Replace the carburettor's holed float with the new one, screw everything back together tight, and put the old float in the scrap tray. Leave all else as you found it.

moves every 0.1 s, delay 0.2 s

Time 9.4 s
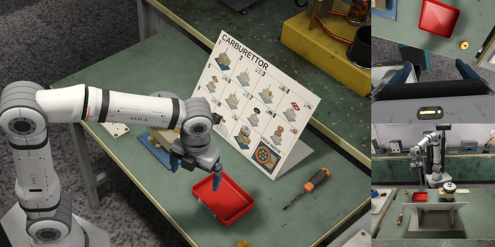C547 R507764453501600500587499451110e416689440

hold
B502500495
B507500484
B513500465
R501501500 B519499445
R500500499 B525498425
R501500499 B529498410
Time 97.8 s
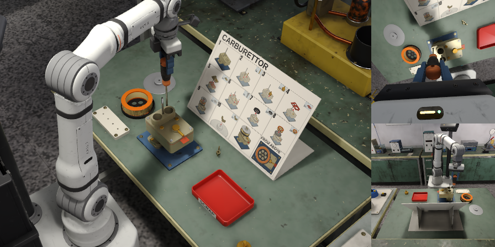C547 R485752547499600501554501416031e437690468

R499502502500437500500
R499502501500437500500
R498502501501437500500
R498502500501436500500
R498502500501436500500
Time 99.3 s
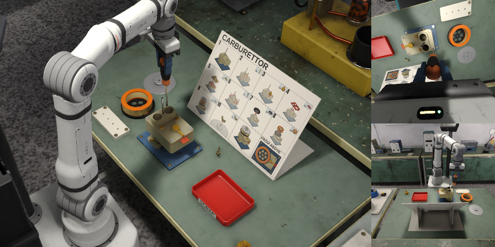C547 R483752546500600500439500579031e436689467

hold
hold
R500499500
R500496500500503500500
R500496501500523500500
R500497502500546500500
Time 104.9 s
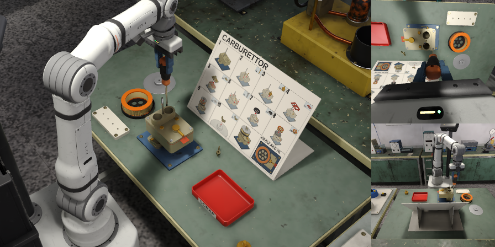C547 R483752546500600500428500570031e436689466

R500496501500503500500
R500496501500523500500
R499497502500546500500
R500499502500560500500
R500499502499562500500
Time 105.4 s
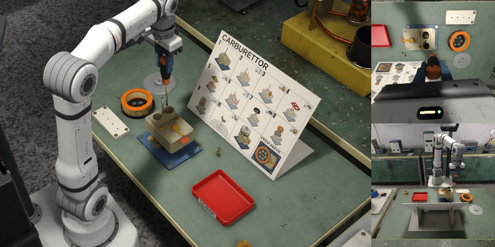C547 R483751546500600500436500577031e436689466

R501500501499562499500
R501500502499562499500
R501500502500562499500
R501499501500562500500
R502500500500563500500
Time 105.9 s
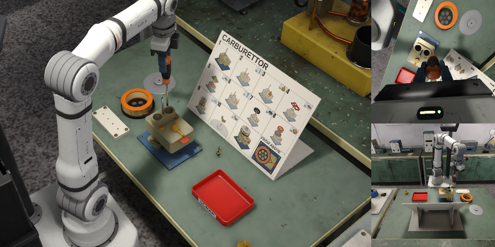C547 R483751547500600500535500594031e437690467

R502500500500563500500
R502500500500562499500
R502499500500562499500
R502499499500562500500
R502500499500563500500
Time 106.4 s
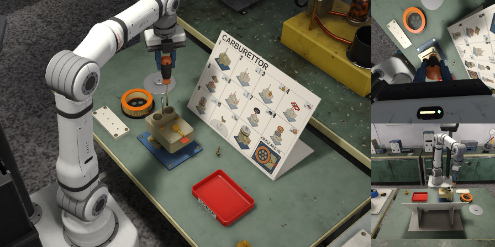C547 R484751548500600500599500513031e437690468

R501500498500563500500
R500499498499562500500
R500499498500562500500
R500500498500562499500
R500500498500563499500
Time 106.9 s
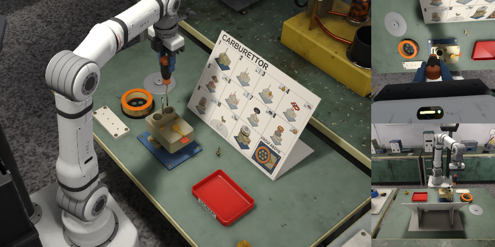C547 R485751547500600500558500419031e437690468

R499499498500563500500
R499500498500562500500
R499500498500558500500
R499503499500538500500
R499505500500513500500
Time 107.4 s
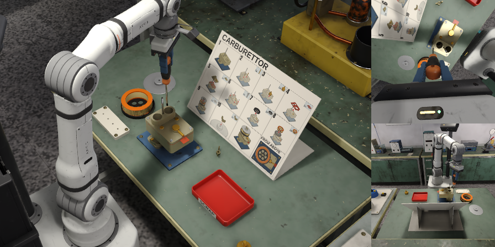C547 R485751546500600500456500410031e437690467

R500505500500479500500
R501502501500454500500
R502502502500440500500
R502502502499437500500
R501502502500437500500
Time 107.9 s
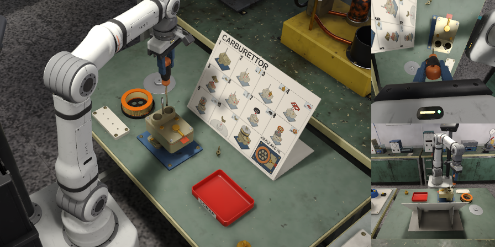C547 R485752546500600501452501412031e436689467

R501502502500437500500
R500502502500436500500
R500502502500436500500
R500502502500436500500
R499502502500437500500
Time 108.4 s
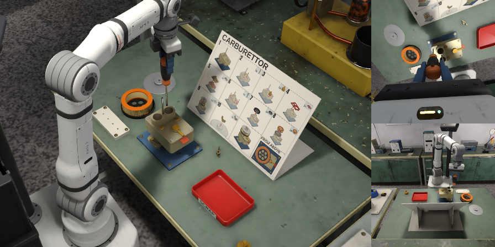C547 R485752547500600500554500416031e437690468

R499502501500437500500
R499502501500437500500
R499502500500436500500
R498502500500436500500
R498502500501436500500
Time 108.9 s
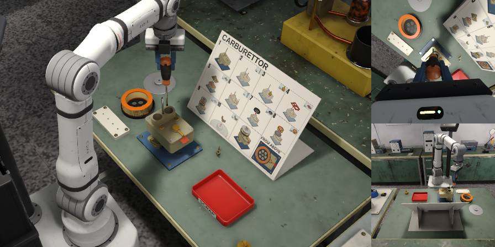C547 R484752548499600500600501508031e437690468

R499502499501437500500
R499502499500437500500
R499502499500436500500
R499502499500436500500
R500502498501436500500
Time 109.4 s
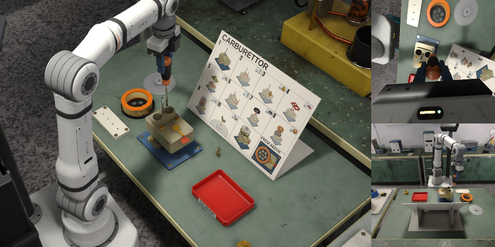C547 R483752547500600500540500592031e437690467

R500502498501437500500
R500502499500441500500
R501502500500460500500
hold
hold
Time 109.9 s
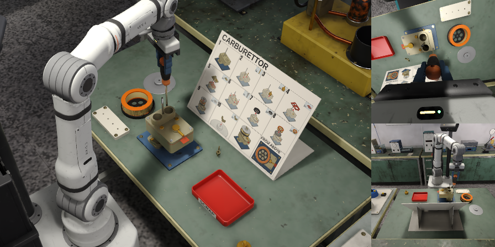C547 R483752546500600500439500580031e436689466

R500502500500499500500
hold
hold
R500499501
R500496501500503500500
R500496501500523500500
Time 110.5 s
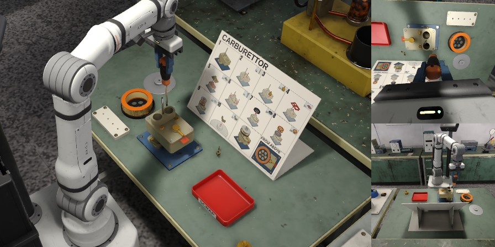C547 R483752546500600500428500569031e436689466

R499497501500546500500
R500499502500560500500
R500500502499562499500
R500500502499562499500
R500499502500562499500
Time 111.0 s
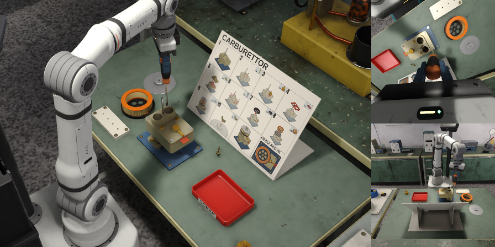C547 R483751547500600500483500598031e436689467

R501499502500562500500
R502500501500562500500
R502500501500563500500
R502500500500563499500
R502499499500562499500
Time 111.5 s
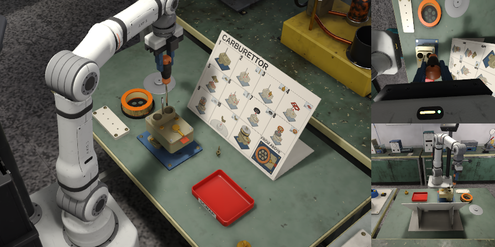C547 R484751548500600500578500562031e437690468

R502500499499562500500
R502499499500562500500
R502500499500563500500
R501499498500563499500
R501500498500562500500
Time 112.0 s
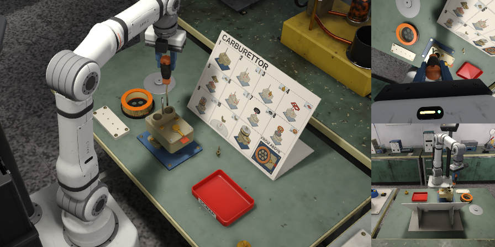C547 R485751548500600500592500461031e437690468

R500500498500562500500
R500499498500562500500
R500499498499563499500
R499499498499563499500
R499500498500562500500
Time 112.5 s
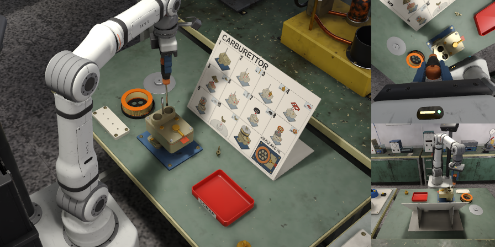C547 R485751547500600500509500400031e437690467

R498500499500558500500
R499503499500538500500
R499506500500512499500
R501505500500479500500
R501502500500454500500
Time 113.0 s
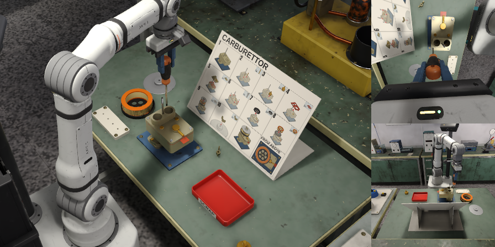C547 R485751546500600500429500429031e437690467

R502502502500441501500
R501502502500437500500
R501502502500437500500
R501502502500437500500
R501502502500437500500
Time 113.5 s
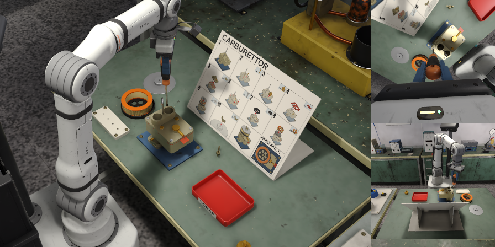C547 R485752547500600500504500400031e437690467

R500502502500436500500
R499502502500436500500
R499502502500436500500
R499502501500437500500
R499502501500437500500
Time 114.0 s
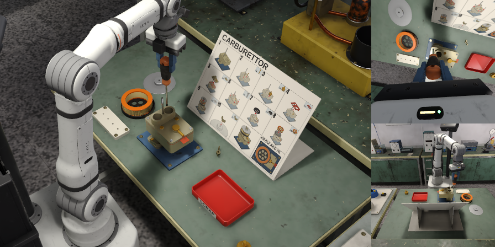C547 R485752548500600500590500456031e437690468

R499502500500437500500
R498502500500436500500
R498502500501436500500
R498502499501436500500
R499502499500436500500
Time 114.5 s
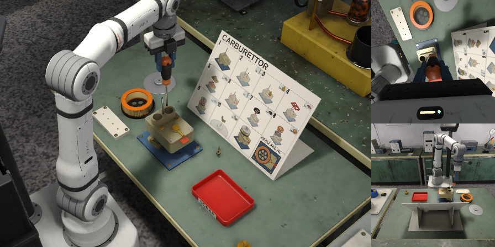C547 R484752548500600500581501558031e437690468

R499502499500437500500
R500502499500437500500
R500502498501436501500
R500502498501436501500
R500502499500440500500
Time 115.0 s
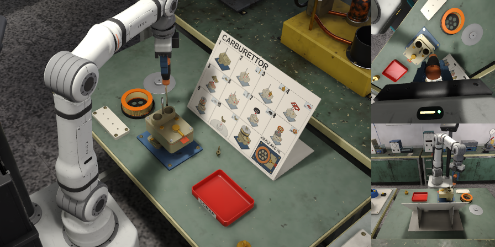C547 R483752547500600500487500599031e436690467

R500502500500461500500
R500502500500483500500
hold
hold
hold
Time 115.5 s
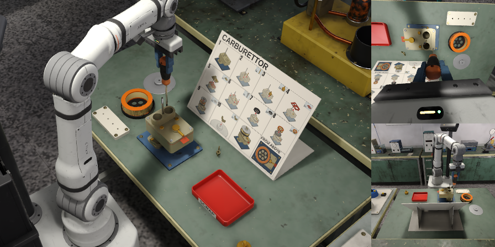C547 R483752546500600500428500570031e436689467

R500499500
R500496501500503500500
R500496501500523500500
R500497501500546500500
R500499502500559500500
R500499502500562500500
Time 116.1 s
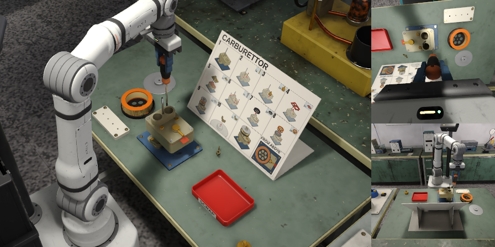C547 R483751547500600500443500582031e436689467

R500500502499562499500
R501500502499562499500
R501500502500562499500
R502500501500563500500
R502499500500563500500
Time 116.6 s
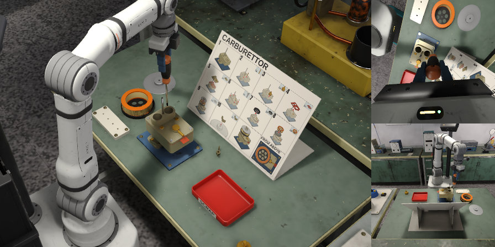C547 R483750548500600500545500589031e437690468

R502499500500562500500
R502499500500562499500
R502500499500562499500
R502500499500563500500
R501500499500563500500
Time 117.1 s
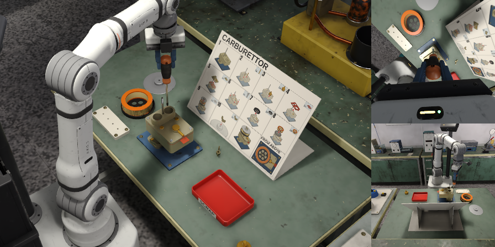C547 R484750548500600500600500502031e437690468

R501499498500562500500
R501500498499562500500
R501500498499562500500
R500500498500563499500
R499499498500562499500
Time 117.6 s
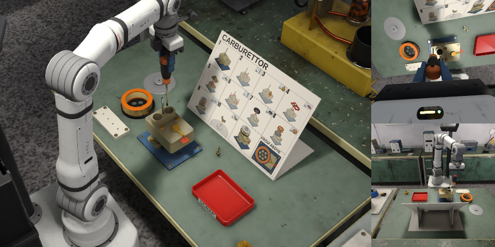C547 R485751547500600500549500413031e437690468

R499499498500562499500
R499500499500562500500
R499500499500559500500
R499502498500539500500
R499506499500512500500
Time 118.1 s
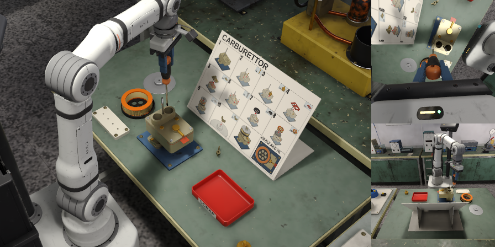C547 R485751546500600500447500415031e437690467

R500505500500479500500
R501502501500454500500
R502502502499440500500
R502502502499437500500
R501502502500437500500
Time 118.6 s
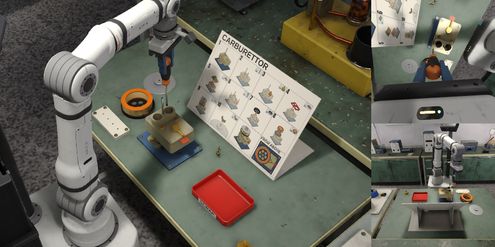C547 R485752546500600501462500408031e436689467

R501502501500437500500
R500502502500436500500
R500502502500436500500
R499502502500437500500
R499502502500437500500
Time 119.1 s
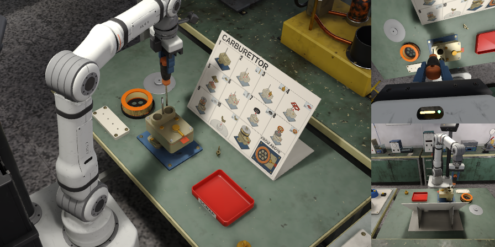C547 R485751547500600500563501423031e437690468

R499502501500436500500
R499502501500436500500
R499502500500437500500
R498502500500437500500
R499502500501436500500
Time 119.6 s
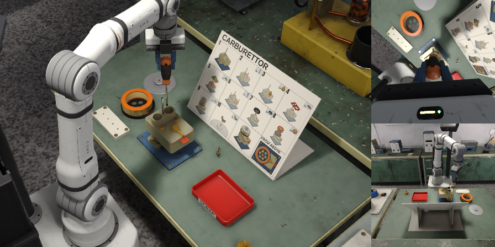C547 R484751548499600500598501519031e437690468

R499502499501436500500
R499502499501436500500
R499502499500437500500
R499502499500437500500
R500502499500436500500
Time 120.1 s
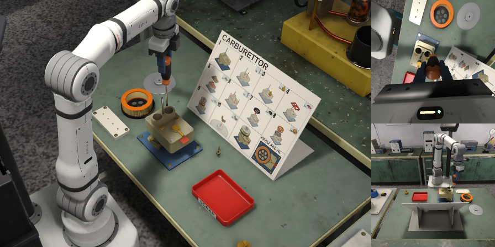C547 R483751547500600500529500596031e437690467

R500502498501436500500
R500502498501440500500
R500502499500461500500
R500502500500483500500
hold
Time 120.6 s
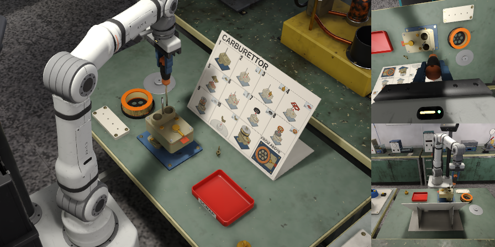C547 R483751546500600500433500574031e436689466

hold
hold
R500499501
R500496501500503500500
R500496501500523500500
R500497501500546500500
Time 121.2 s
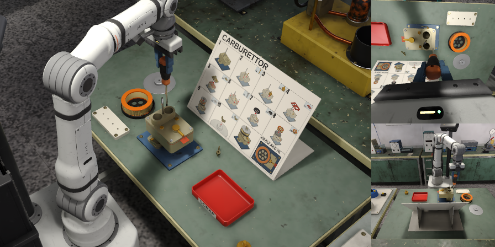C547 R483751546500600500428500570031e436689466

R500499502500559500500
R500500503500562500500
R500500502500562499500
R501499501499562499500
R501499501499562500500
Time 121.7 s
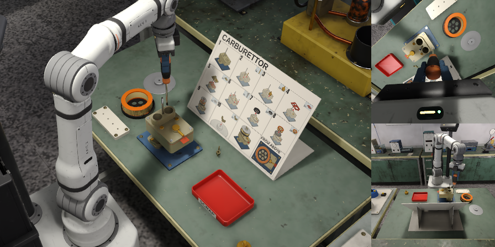C547 R483750547500600500493500600031e436690467

R502500502500562500500
R502500501500563499500
R502500500500563499500
R501499500500562500500
R502499499500562500500
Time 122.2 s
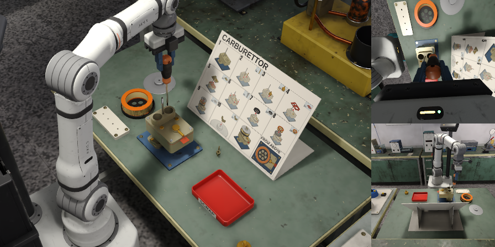C547 R484750548500600500585500553031e437690468

R502499499500562500500
R502500499500563499500
R501500498500563500500
R501500498499562500500
R500500498500562500500
